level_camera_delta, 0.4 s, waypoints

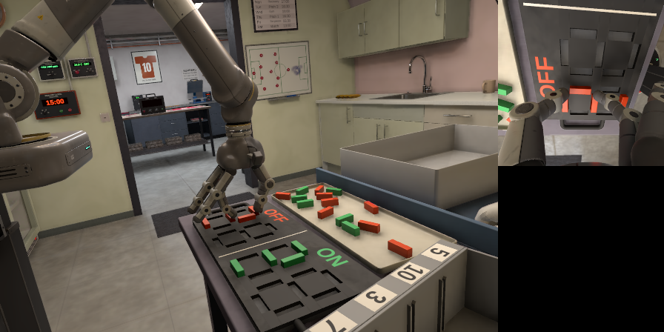R -42 288 741, -3 100 -1, -93 -4 -37, 43, tips 0 -34 176, 30 123 158, 0 33 178, -30 124 158. Camera 337, -3 24 97, 99 11 0

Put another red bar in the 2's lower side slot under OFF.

R508484511500494500484t500511500i500502498m500489500r500501500
